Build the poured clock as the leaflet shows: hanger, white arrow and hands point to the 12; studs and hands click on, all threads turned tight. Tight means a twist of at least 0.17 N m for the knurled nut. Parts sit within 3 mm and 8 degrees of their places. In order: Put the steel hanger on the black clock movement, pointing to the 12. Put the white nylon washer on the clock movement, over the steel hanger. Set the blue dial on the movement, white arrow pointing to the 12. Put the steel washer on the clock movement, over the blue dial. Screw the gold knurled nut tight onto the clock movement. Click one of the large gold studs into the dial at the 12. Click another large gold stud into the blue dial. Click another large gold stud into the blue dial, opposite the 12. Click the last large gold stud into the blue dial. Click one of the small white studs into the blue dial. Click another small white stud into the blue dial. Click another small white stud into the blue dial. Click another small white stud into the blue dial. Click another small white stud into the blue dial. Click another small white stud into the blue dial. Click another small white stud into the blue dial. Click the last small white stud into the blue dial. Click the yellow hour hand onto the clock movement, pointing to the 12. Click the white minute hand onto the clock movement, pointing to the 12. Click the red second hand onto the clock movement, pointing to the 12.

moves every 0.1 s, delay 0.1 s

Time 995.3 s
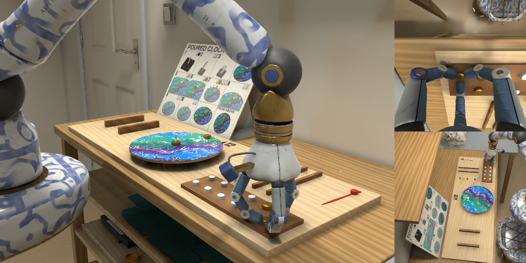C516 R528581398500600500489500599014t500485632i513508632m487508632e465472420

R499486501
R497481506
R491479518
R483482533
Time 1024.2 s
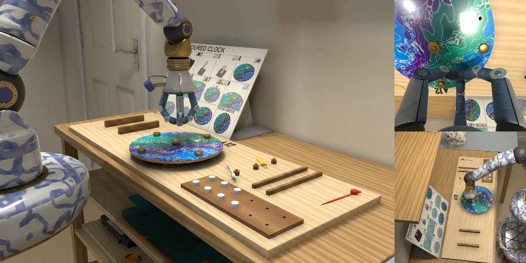C516 R485569513500600499489501599008t500488632i511506632m490506631e438461464

R495508513
R498505505
hold
R500500499
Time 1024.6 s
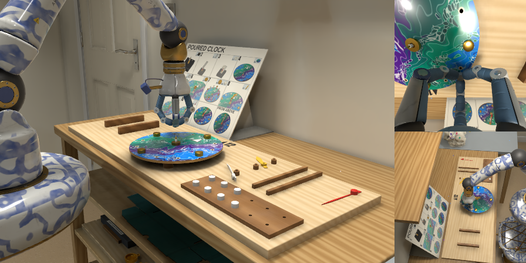C516 R483571518500600500489500599008t500488632i511506632m490506631e438464468

hold
hold
R500503500
R499507500
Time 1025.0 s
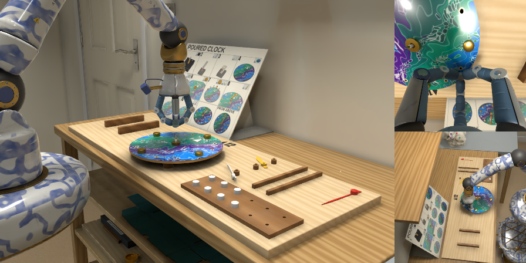C516 R483571518500600500489500599008t500488632i511506632m490506631e438464468

R499512500
R500513500
R500510500
R500505500
